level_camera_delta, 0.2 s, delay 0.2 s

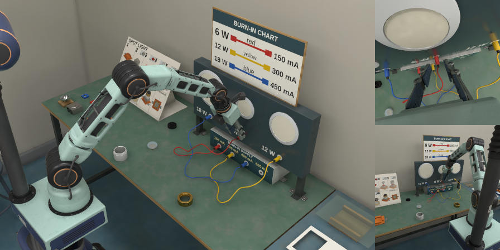R 187 1043 1406, 34 88 31, 68 0 -74, 41. Base. Camera 1229, 0 58 81, 100 1 0

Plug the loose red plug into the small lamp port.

R469437472500500501516 B500500500
